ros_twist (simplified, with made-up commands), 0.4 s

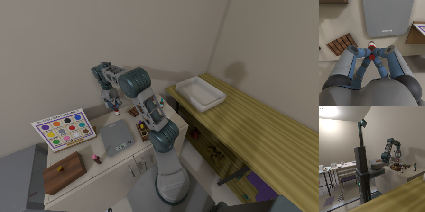R 636 33 153, 1 0 -100, 81 59 1, 12, tips 0 -15 156, 15 0 157, 0 16 157, -15 0 157. Base. Camera 5 114 711, 56 -42 -71, -60 -80 0

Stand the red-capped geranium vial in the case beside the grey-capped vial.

twist: {linear: {x: -0.177, y: -0.119, z: 0.082}, angular: {x: 0.00, y: 0.00, z: 0.00}}
gripper: {position: 0.000}
thumb: {thumb_x: 0.000, thumb_y: 0.000, thumb_z: 0.000}
index: {index_x: 0.000, index_y: 0.000, index_z: 0.000}
middle: {middle_x: 0.000, middle_y: 0.000, middle_z: 0.000}
ring: {ring_x: 0.000, ring_y: 0.000, ring_z: 0.000}
cmd_vel: {linear: {x: 0.000, y: 0.000}, angular: {z: 0.000}}
